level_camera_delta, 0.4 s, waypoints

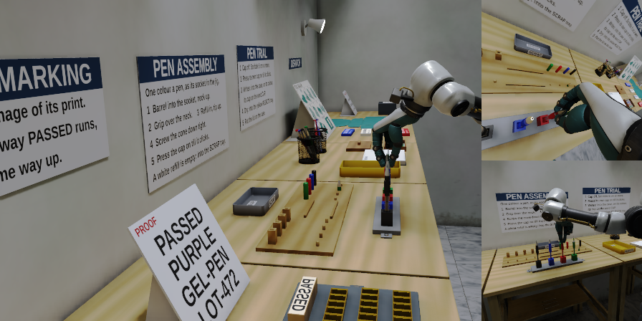R 348 264 1207, -1 100 -1, -60 0 80, 1, tips 14 38 124, 24 54 125, 6 53 125, -10 42 56, -22 42 51. Base. Camera 394, -1 20 98, 100 5 0

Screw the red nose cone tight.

R501499499501521499499t502511497i498493498m499496498r500500500l500500500 B500500500
